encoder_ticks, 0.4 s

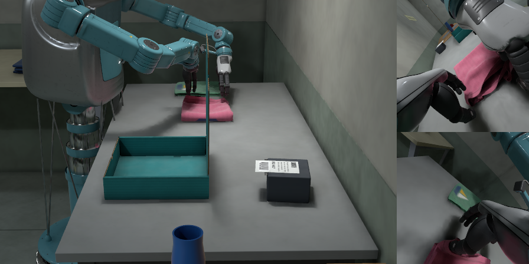R joints 66 -6 -86 72 70 -52 -18, 381 190 59, 0 0 -100, -3 100 0, 49, tips 14 15 124, 21 79 126, 4 79 125. L joints 62 48 -71 83 97 -53 -50, 509 215 61, 0 0 -100, -31 95 0, 49, tips 15 -15 124, 21 -79 125, 4 -79 125. Torso joints 331. Base. Camera 841 -1893 681, -19 92 -35, 98 20 -1
2799,1978,1068,2866,2844,1462,1843,49,14,15,124,21,79,126,4,79,125,2756,2593,1238,2993,3148,1440,1477,49,15,-15,124,21,-79,125,4,-79,125,331,0,0,2048

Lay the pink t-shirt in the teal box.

2804,1974,1072,2867,2846,1456,1847,51,15,13,124,21,80,126,4,80,125,2754,2600,1245,3000,3156,1442,1475,52,15,-13,124,21,-81,125,4,-81,125,331,0,0,2048
